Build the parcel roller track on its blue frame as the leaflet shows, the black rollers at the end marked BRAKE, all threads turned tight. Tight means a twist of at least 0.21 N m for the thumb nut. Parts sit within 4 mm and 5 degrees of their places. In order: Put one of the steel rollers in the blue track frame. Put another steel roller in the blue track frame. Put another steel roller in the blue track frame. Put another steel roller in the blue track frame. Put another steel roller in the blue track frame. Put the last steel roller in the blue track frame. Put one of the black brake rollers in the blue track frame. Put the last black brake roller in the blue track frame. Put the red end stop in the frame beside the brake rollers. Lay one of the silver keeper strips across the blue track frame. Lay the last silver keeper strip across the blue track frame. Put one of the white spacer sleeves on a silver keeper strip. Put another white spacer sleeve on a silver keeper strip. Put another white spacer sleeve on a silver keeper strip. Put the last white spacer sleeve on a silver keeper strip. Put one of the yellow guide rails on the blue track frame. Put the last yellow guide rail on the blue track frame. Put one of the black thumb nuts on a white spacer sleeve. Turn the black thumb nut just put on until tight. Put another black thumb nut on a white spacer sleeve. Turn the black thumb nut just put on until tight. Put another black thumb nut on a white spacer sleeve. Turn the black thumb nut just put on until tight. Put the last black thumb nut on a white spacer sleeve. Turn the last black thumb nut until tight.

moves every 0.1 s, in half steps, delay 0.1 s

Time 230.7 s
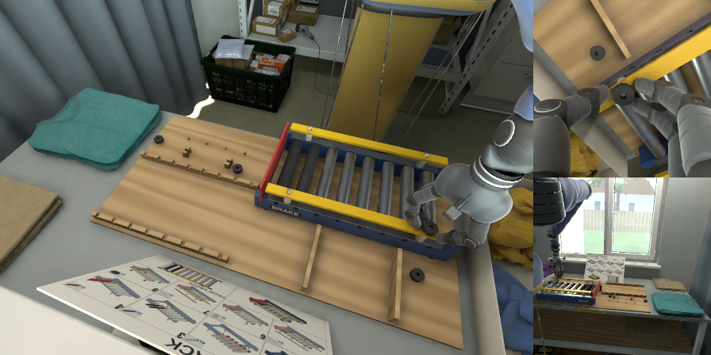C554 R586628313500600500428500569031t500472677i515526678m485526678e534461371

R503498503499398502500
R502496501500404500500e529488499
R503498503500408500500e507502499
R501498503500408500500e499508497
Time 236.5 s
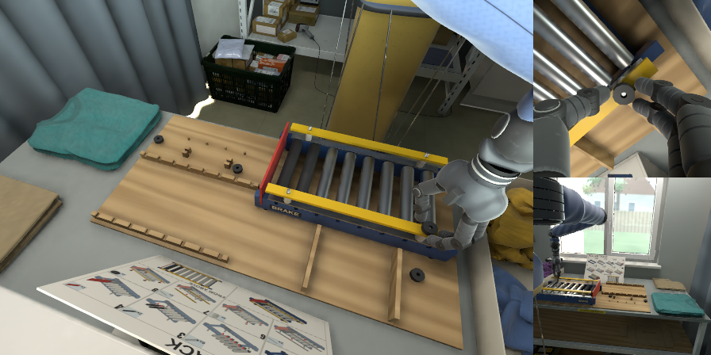C554 R585628314499600499547500412030t500473676i515525678m485525678e505501373

R502498501500404500500
R502498501500404500500e515470495
R501496498499404502500
R503498499499402502500e525466493
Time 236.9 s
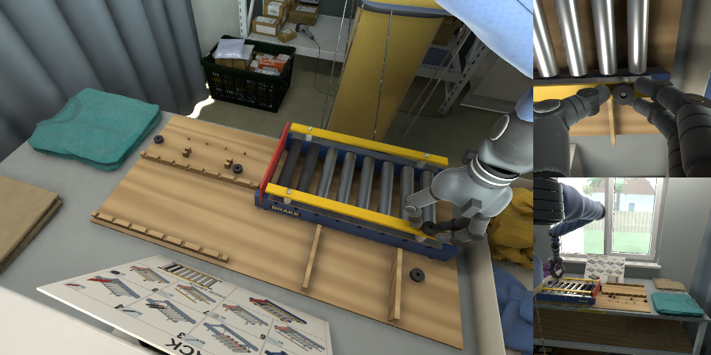C554 R585628314500600500597500476030t500473676i515525678m485526678e509490372

R504498502500400500500
R502496501500400500500e526462496
R500498500499400502500
R504496500499400502500
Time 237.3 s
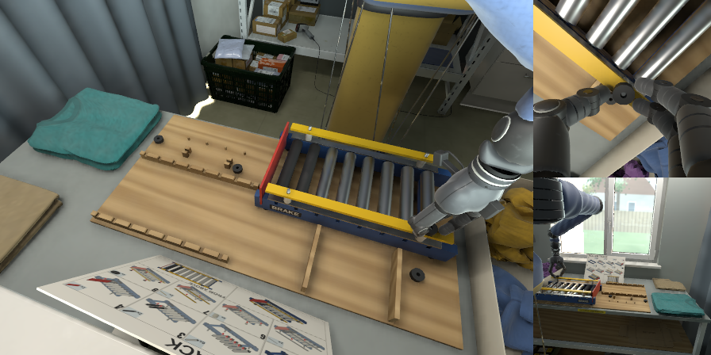C554 R585628313500600500586500550030t500473676i515525678m485526678e515481371

R504496500500400500500e537464494
R502498501502400501500
R504498502499398502500
R504496502500398500500e540464497
